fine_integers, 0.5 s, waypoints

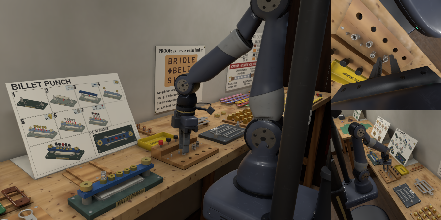R 315 67 42, 1 1 -100, -87 49 0, 23. Base. Camera -239 779 413, 65 -72 -26, -74 -68 3
31524,6692,4232,-15785,27068,36,2343,0,0,0

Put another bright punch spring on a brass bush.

31542,6688,3856,-15787,27065,35,43,0,-6,-2
